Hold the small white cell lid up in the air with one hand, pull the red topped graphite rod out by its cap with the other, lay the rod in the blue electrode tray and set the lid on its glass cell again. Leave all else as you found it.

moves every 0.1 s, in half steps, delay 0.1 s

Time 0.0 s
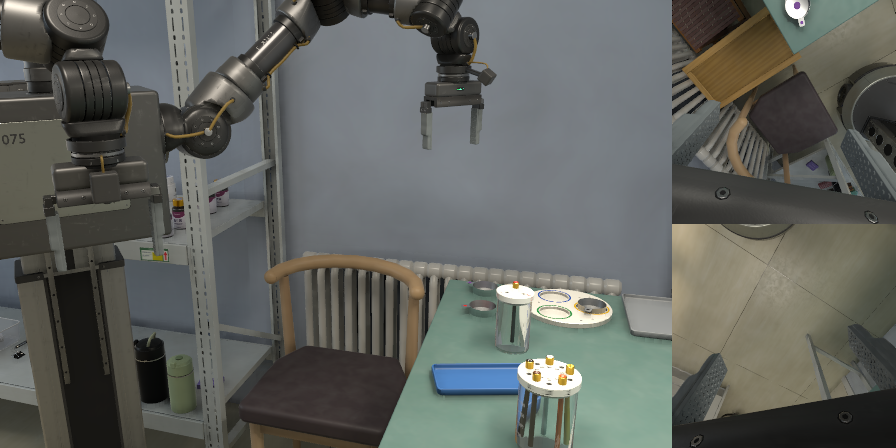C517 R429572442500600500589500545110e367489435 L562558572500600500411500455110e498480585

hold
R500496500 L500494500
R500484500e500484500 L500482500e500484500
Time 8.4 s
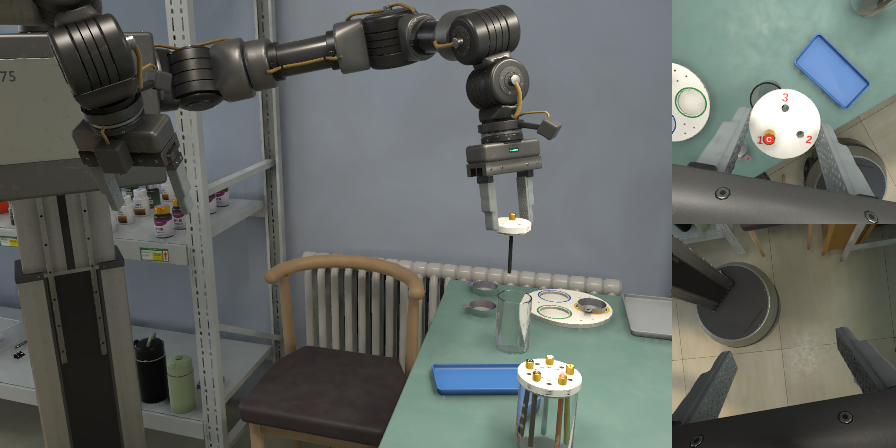C517 R443556449513589544596500472090e370489421 L566573481509598481409500459059e529501546

R529516509523536490500 L399496432500538500500
R529514509521536490500 L401500433500538500500
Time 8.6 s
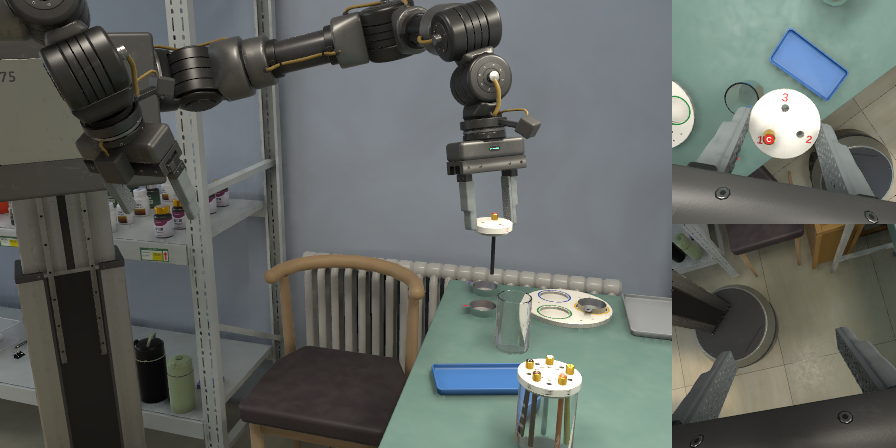C517 R446558450521585549592500461090e367495417 L557573475507598480405501470059e528500544

R529514509521536488500 L399500432500538502500
R527514509520538486500 L399500434500538502500e491488457
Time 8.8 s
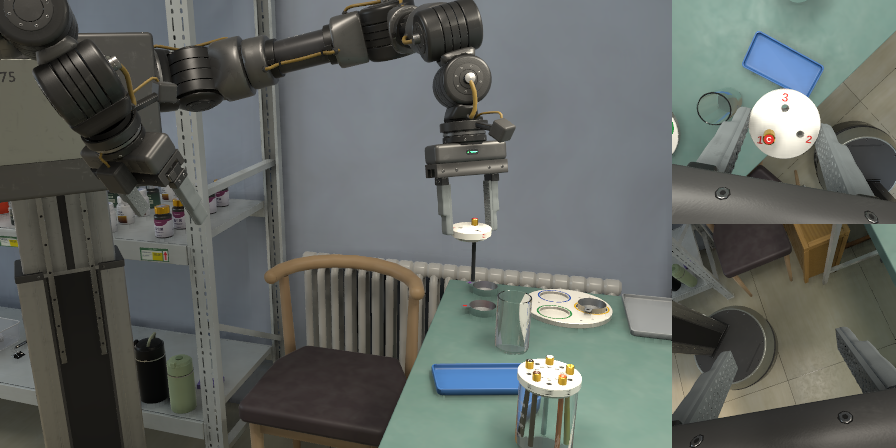C517 R449559451529581551587500450090e364502414 L547573468504598480401501483059e527499540

R528514505520536486500 L397498434500538502500e489488455
R530512505518536484500 L397498432500538500500e486486448
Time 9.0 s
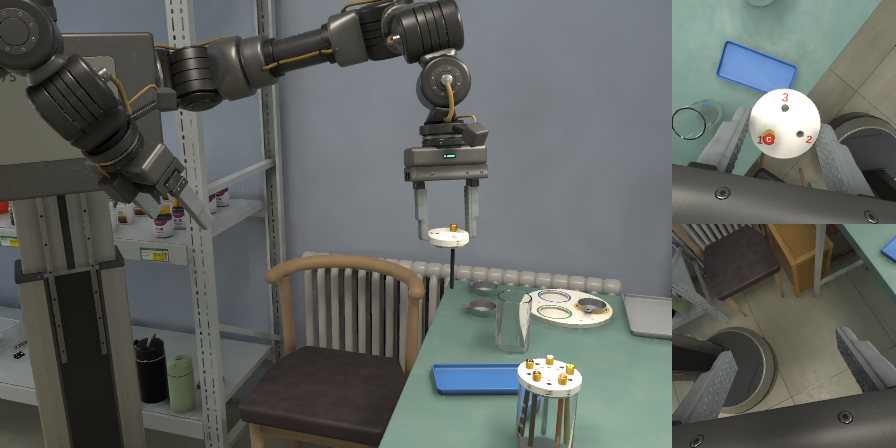C517 R451561452537577552581500442090e363505412 L540573464502598480400500492059e527499538

R530514505518536484500 L399500434500538500500e482490442
R530512505516536482500 L401500435500538500500e479490437
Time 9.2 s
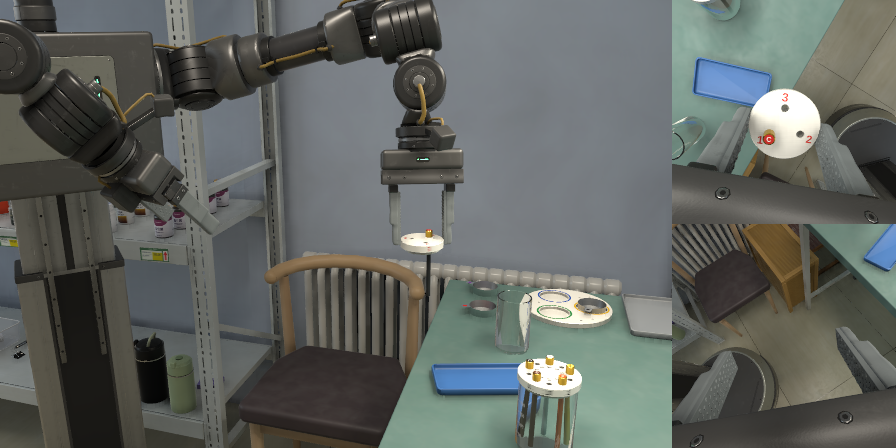C517 R455562452549570551572500430090e358516409 L528573455499598480400501508059e525497530

R530514505516536482500 L399500434500538502500e475490433
R530512503514536481500 L408498440500534500500
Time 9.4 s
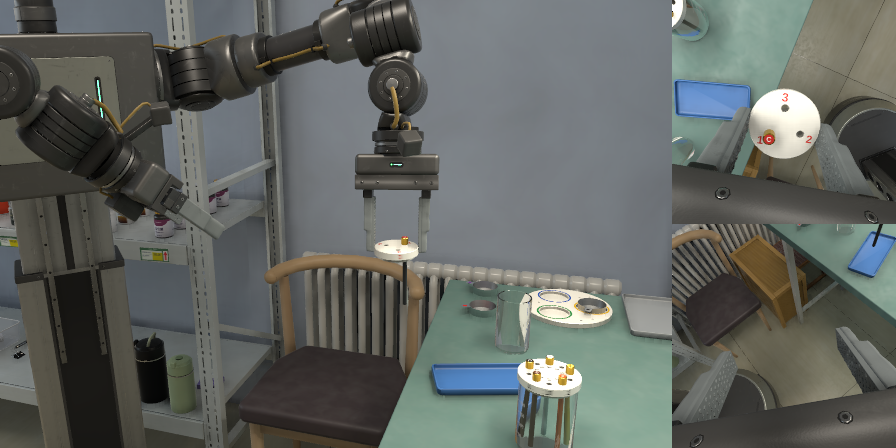C517 R457563453557566549565500424090e357519408 L521573451497598480402501518059e524496527

R528514503514536481500 L423498451500530500500
R528512501512538479500 L447498466498520500500
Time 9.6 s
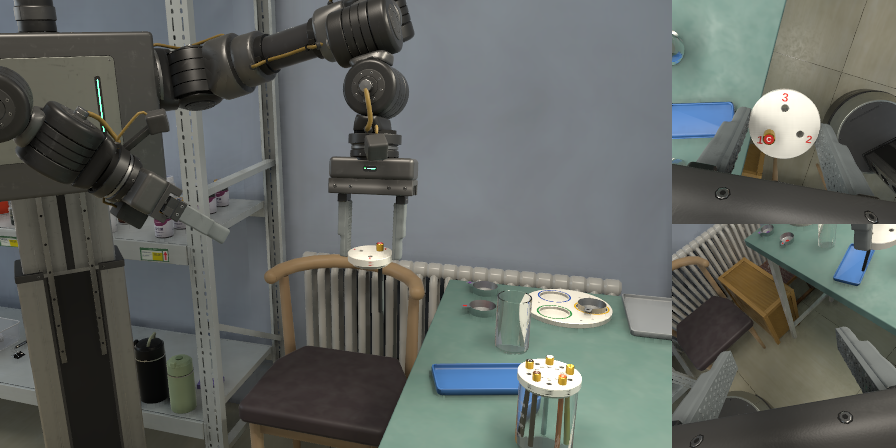C517 R460565453568559543553500415090e353529407 L510573444494598481405501531059e520495517

R528512503511538477500 L473500485498510502500
R530512503509536477500
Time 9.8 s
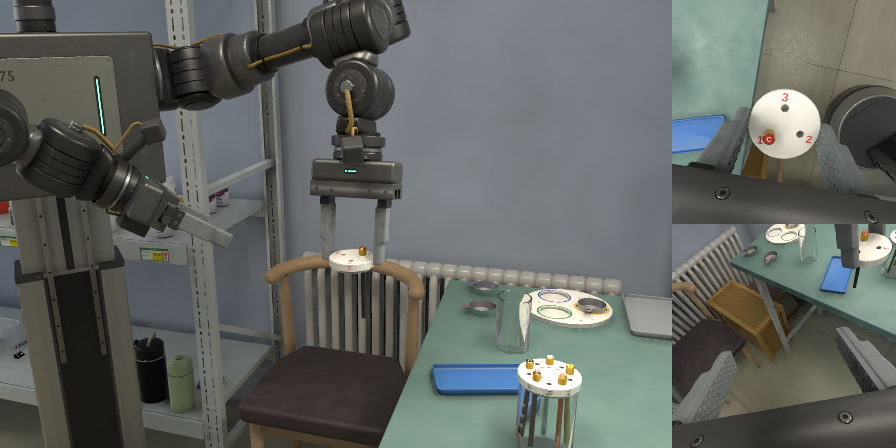C517 R463566453578552536542500409090e351536407 L507573441493598480406501535059e519495515

R528514503506536479500
R528514499506536479500 L502498500
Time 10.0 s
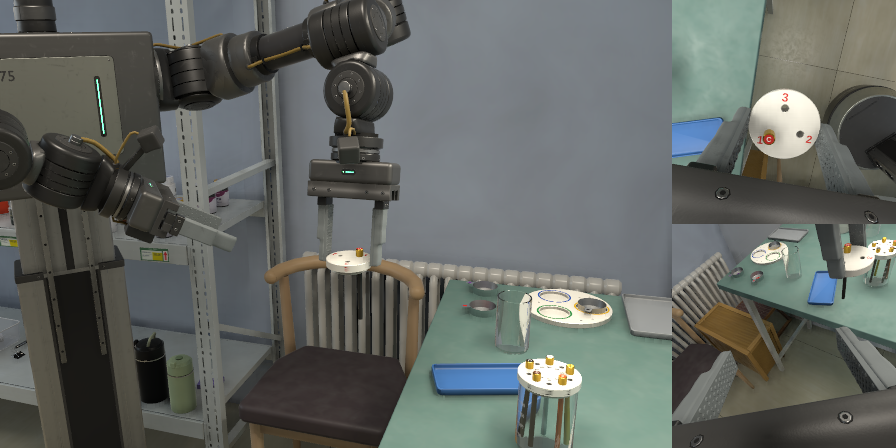C517 R465567453583547530534500406090e351540408 L507573442493598480406500535059e519495515

R526512499505536476500
R527512497503536474500
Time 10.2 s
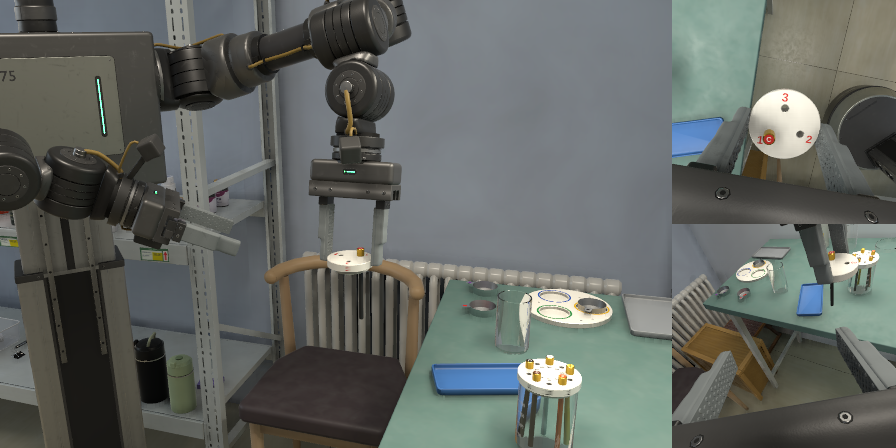C517 R468568453589540520522500402090e350547410 L507573442493598480406500535059e519495516

R524512501503536474500
R524512501501538476500
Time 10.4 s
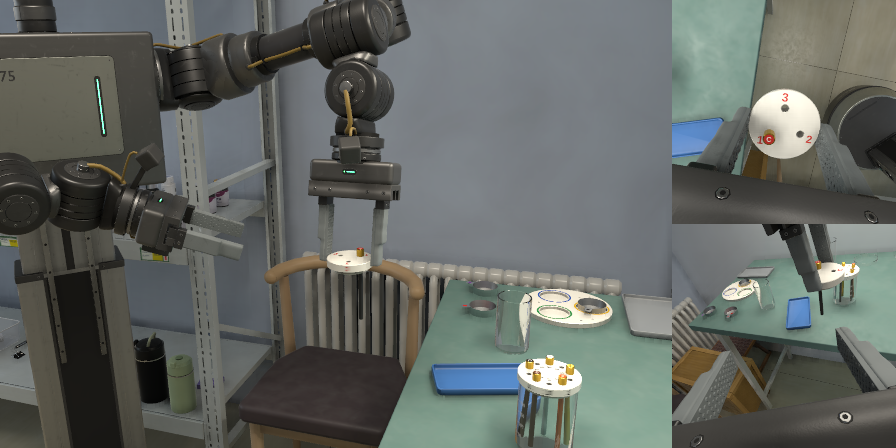C517 R471570453595530507507500400090e350560415 L507573441493598480406500535059e519495515

R524512499501538476500
R524510499499538476500
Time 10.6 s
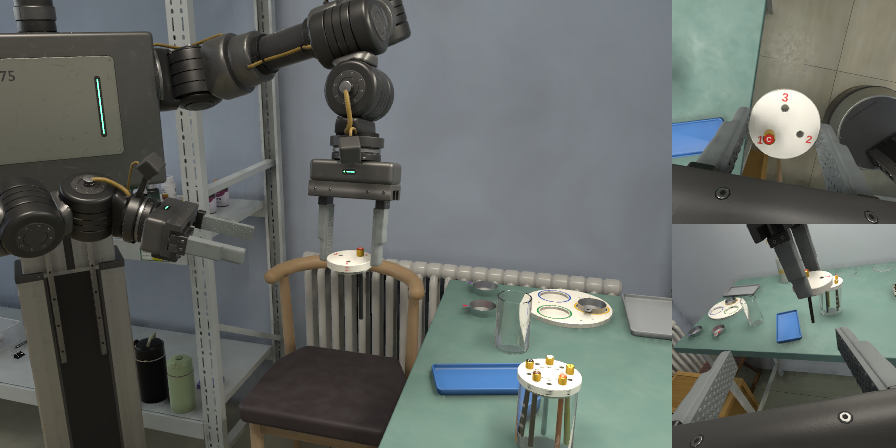C517 R474571453597523495495500400090e352569420 L507573441493598480406500535059e519495515

R523512496497536475500
R531512493494536477500
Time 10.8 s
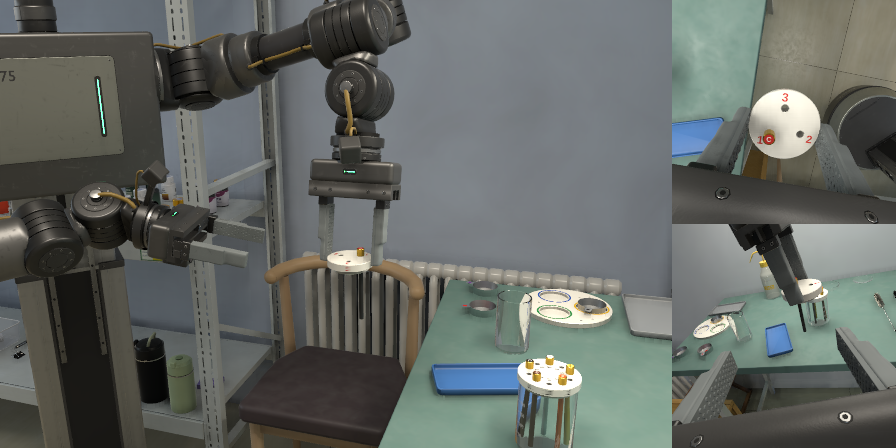C517 R475572453597518486486501401090e353573424 L507573442493598480406500535059e519495515

R544512487492534479500
R558508482494528483500
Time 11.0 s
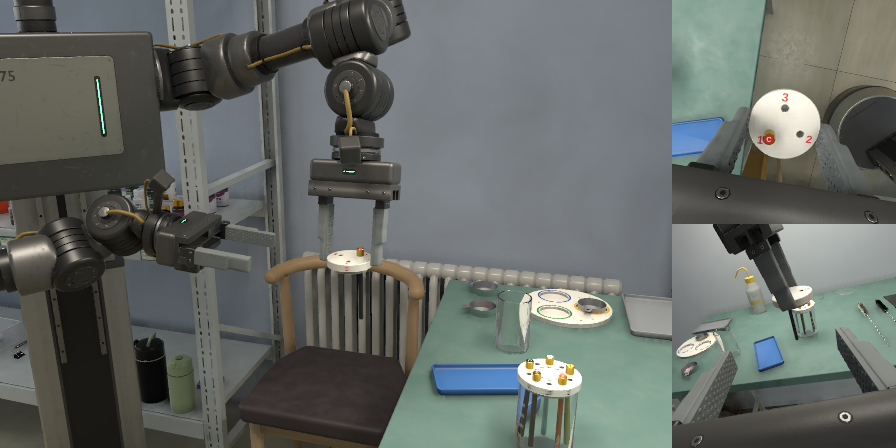C517 R479573451596509472472501404090e359582435 L507573441493598480406500535059e519495515

R567502477495518489500
R565498477497508494500
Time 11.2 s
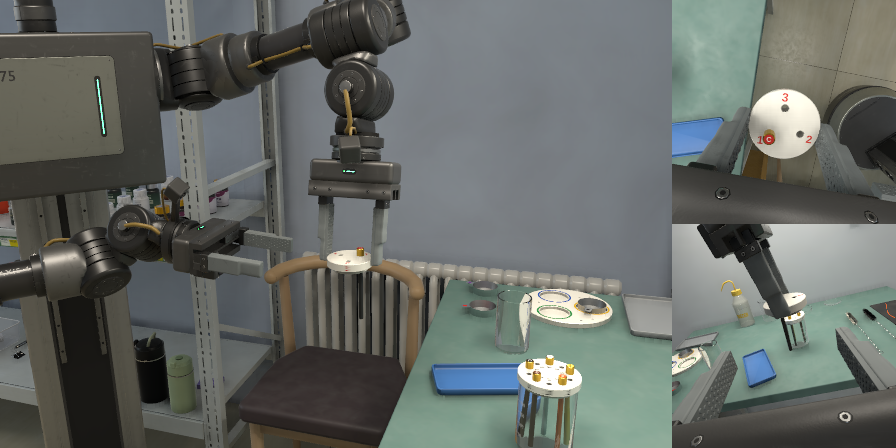C517 R486574450594505466466500406090e365583441 L507573442493598480406500535059e519495515

R559496476
R542498483
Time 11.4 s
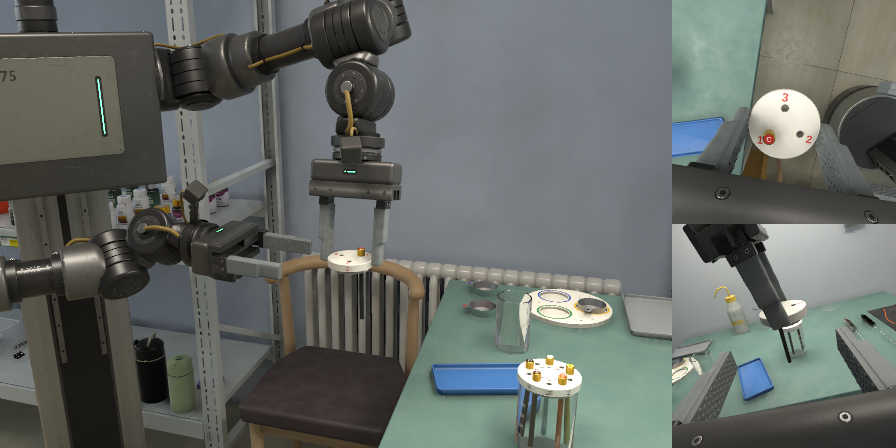C517 R492574447593504464464500407090e369581443 L507573442493598480406500535059e519495515

R523496492
hold
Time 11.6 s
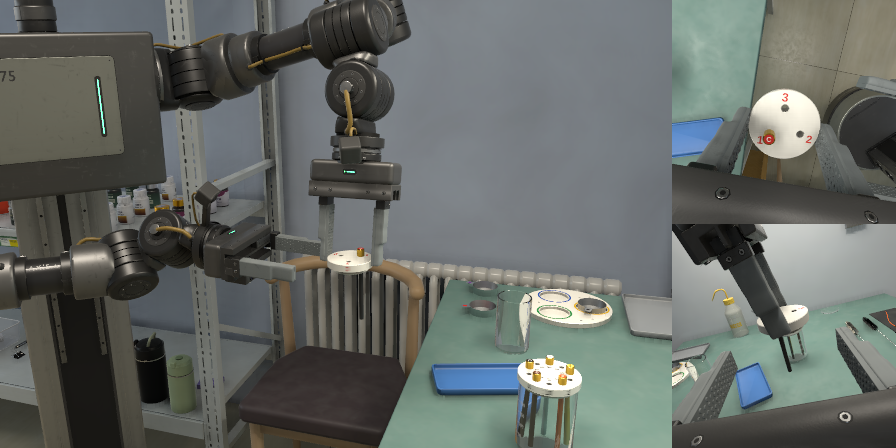C517 R494574446593504464464500407090e371580443 L507573441493598480406500535059e519495515

hold
hold
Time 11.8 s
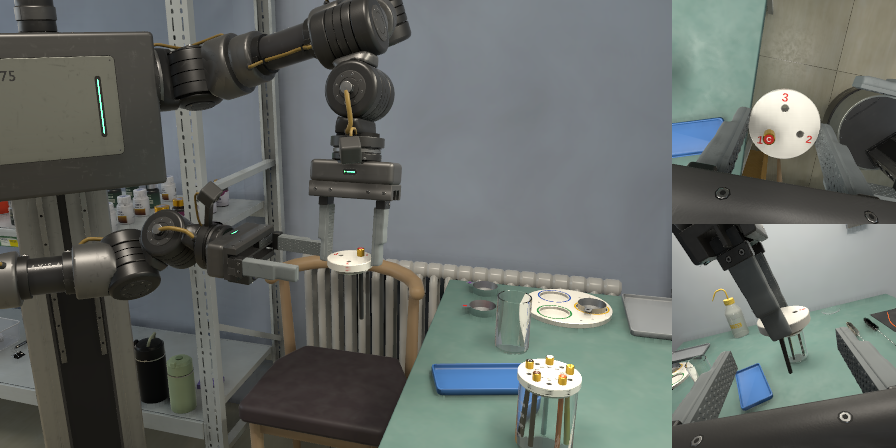C517 R494574446593504465465500406090e371580443 L507573442493598480406500535059e519495515

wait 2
R521500490498500500500
R542500483
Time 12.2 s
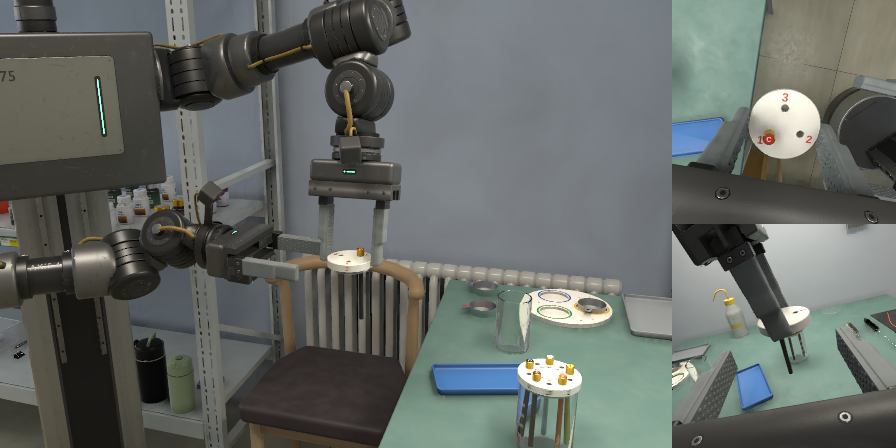C517 R495574446593504465465500406090e372579443 L507573442493598480406500535059e519495515

R555500478496500502500
R557502478
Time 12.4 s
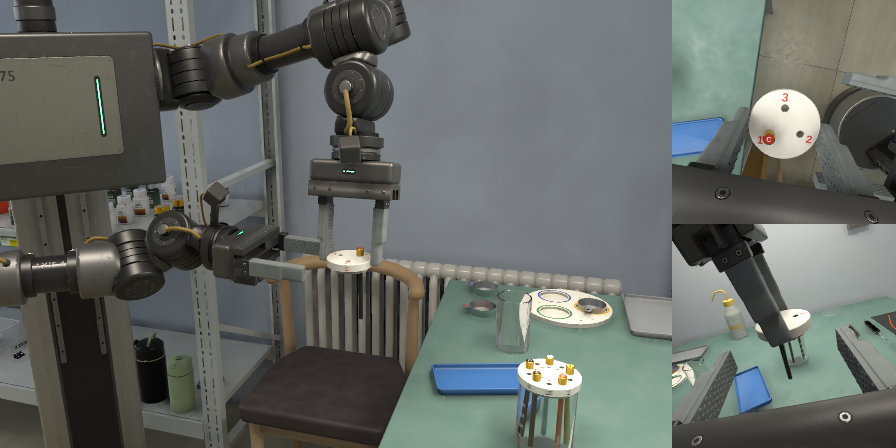C517 R498574445593503465465499407090e374578444 L507573442493598480406500535059e519495515

R549502479
R540500484
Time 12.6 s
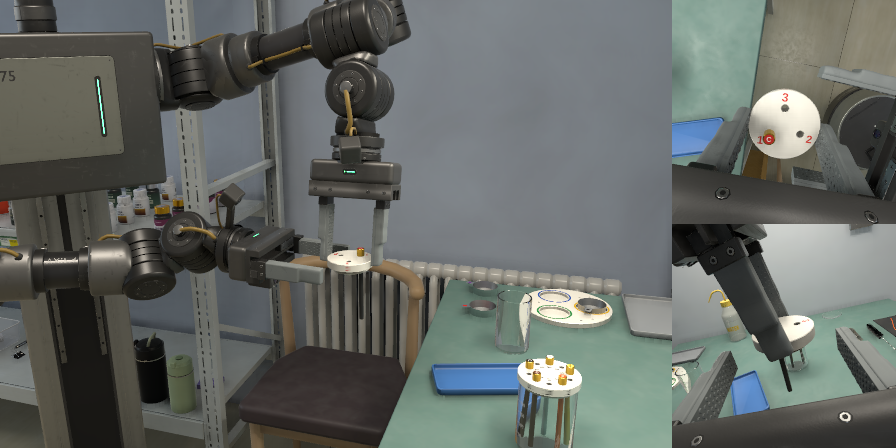C517 R504574442593503464465498407090e378576446 L507573442493598480406500535059e519495515

R521498492
R508498497
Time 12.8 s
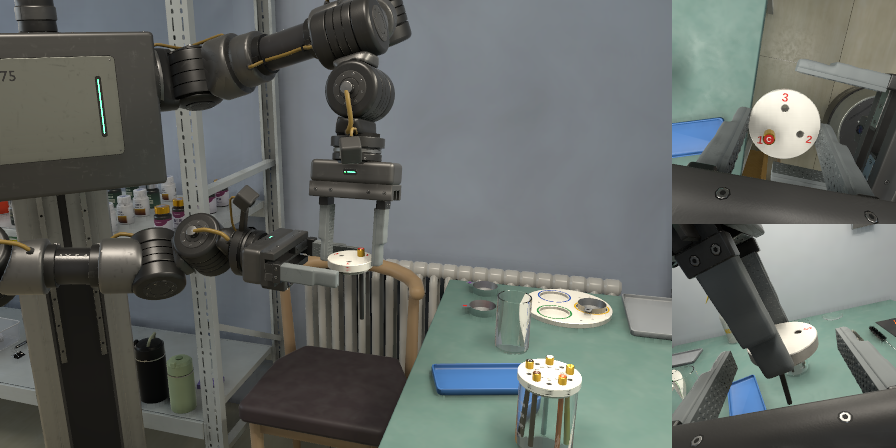C517 R509575440593503465465498407090e382573448 L507573442493598480406500535059e519495515

hold
R498500500498500500500
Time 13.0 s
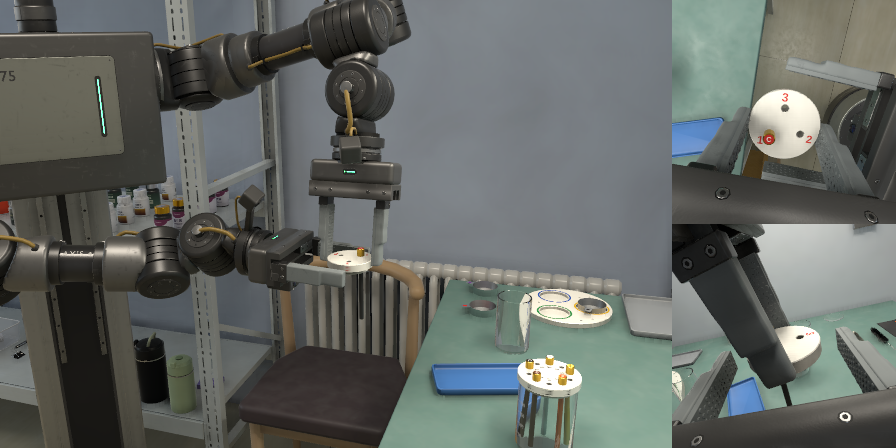C517 R509574440593504465465498406090e382573448 L507573442493598480406500535059e519495515

hold
hold
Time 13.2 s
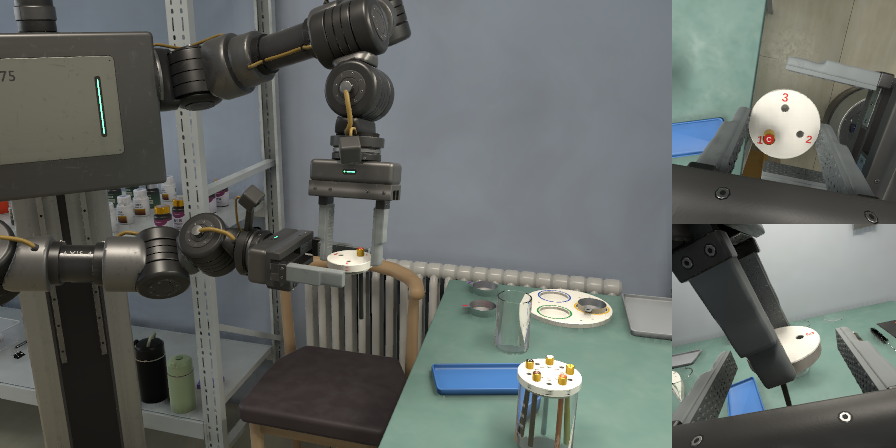C517 R509574440593503465465497406090e382573448 L507573442493598480406500535059e519495515

R500500500500500500460
R500500500500500500460
R500498500500500500460
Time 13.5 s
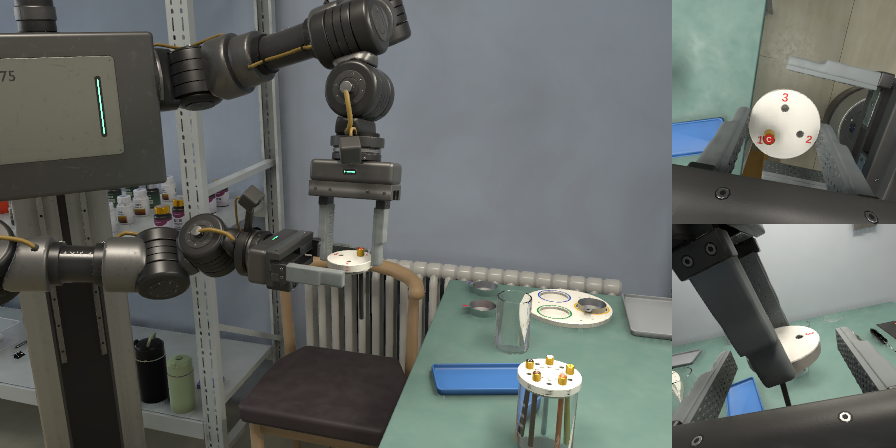C517 R509575440593503465465497407090e382573448 L507573442493598480406500535059e519495515

R500498500500500500460
R500498502500500500460
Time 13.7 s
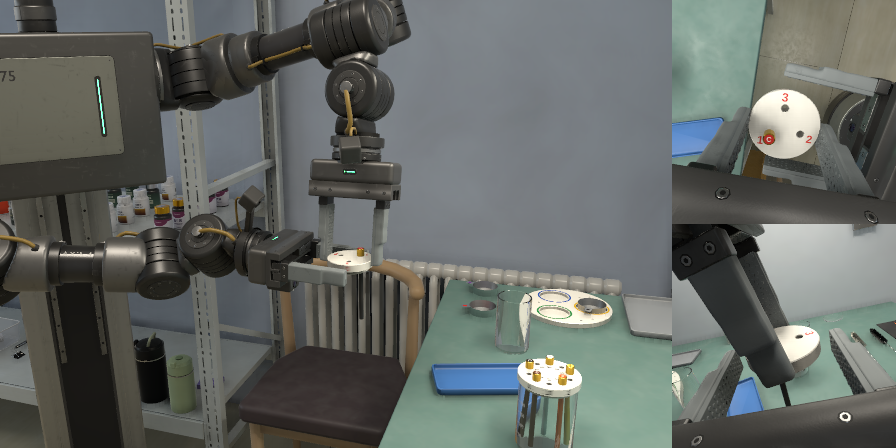C517 R509575440593503465465497407072e382573448 L507573442493598480406500535059e519495515

R500500502500500500460
R500500502500500500490
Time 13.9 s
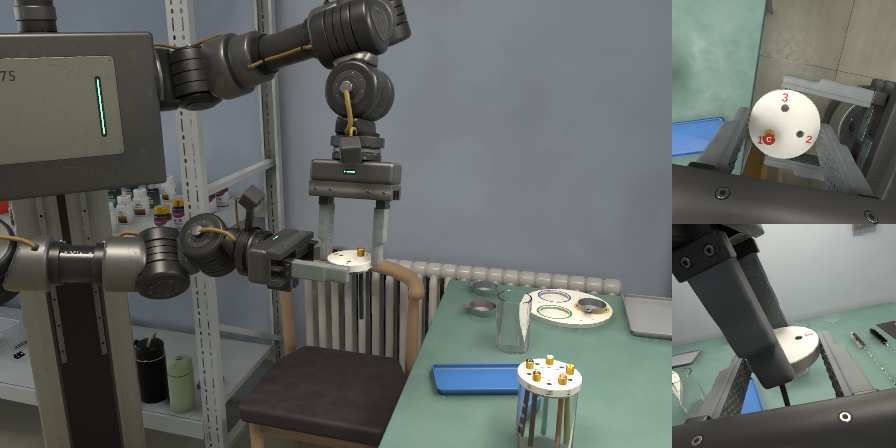C517 R509574440593503464464497407059e382573448 L507573442493598480406500535059e519495515

R498500502500500500490
R498500502500500500490
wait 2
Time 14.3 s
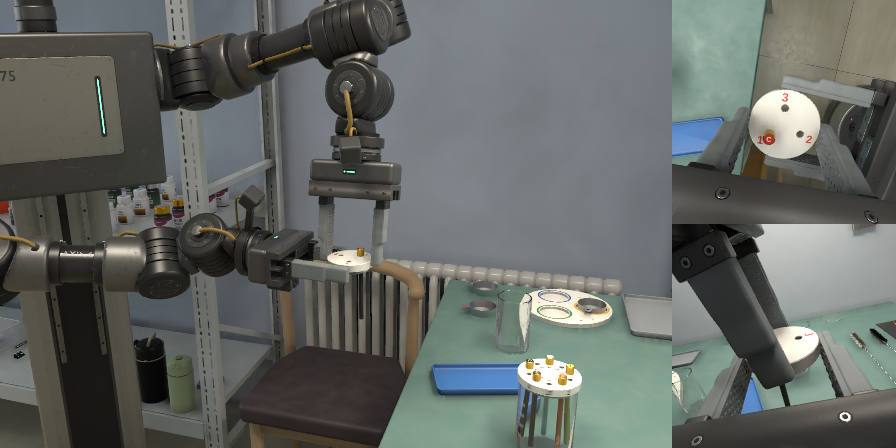C517 R509574440593503464464497407059e382573448 L507573442493598480406500535059e519495515

hold
hold
L500498500500500500510
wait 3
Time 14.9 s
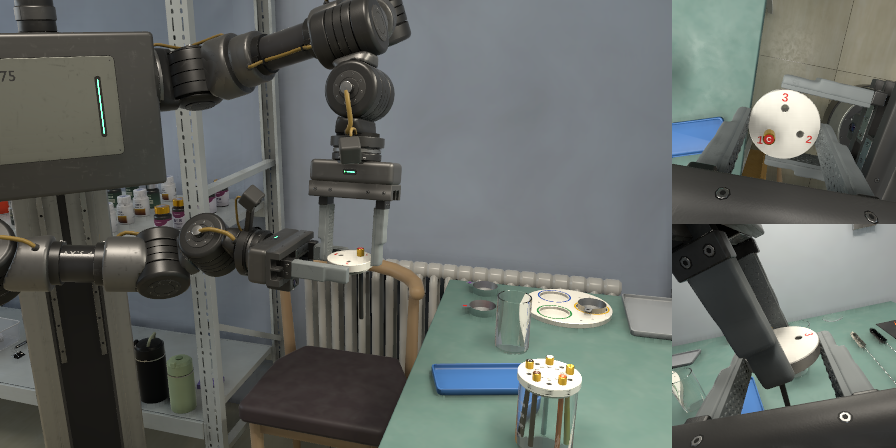C517 R509575441593504464465497407059e382573448 L507573442493598480406500535068e519495515

L498500500
R500498498
L498494498496500502500
